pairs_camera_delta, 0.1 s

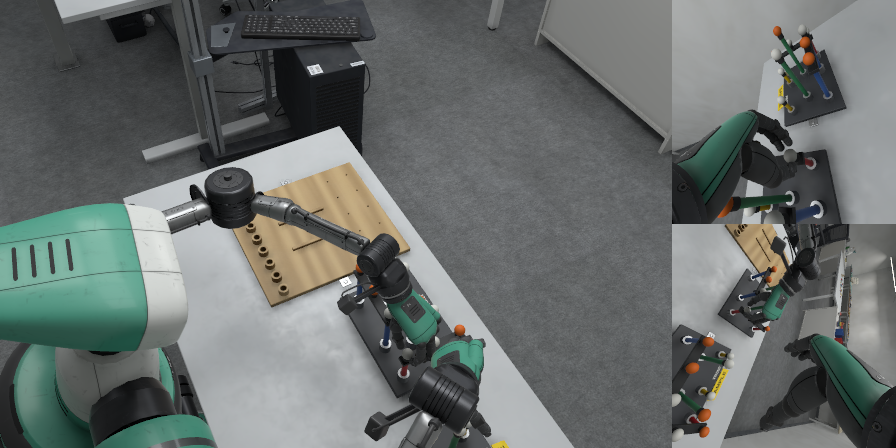R 200 248 936, 53 56 63, -15 -68 72, 96, tips 15 -12 123, 21 106 124, 4 106 125, -13 107 122, -28 104 102. L 138 242 1211, 0 63 78, -72 -54 43, 23, tips 15 -27 125, 24 -65 125, 6 -66 126, -10 -43 58, -22 -41 52. Base. Camera 1211, 1 -63 -78

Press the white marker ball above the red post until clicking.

R: position x=+0 y=+0 z=+0 | L: position x=+0 y=+0 z=+0 grip=-13 thumb thumb_x=+0 thumb_y=-7 thumb_z=+0 index index_x=+0 index_y=+6 index_z=+0 middle middle_x=+0 middle_y=+7 middle_z=+0 ring ring_x=+1 ring_y=+3 ring_z=+8 little little_x=+1 little_y=+2 little_z=+8 | base forward=+0 left=+0 turn_left=+0.0
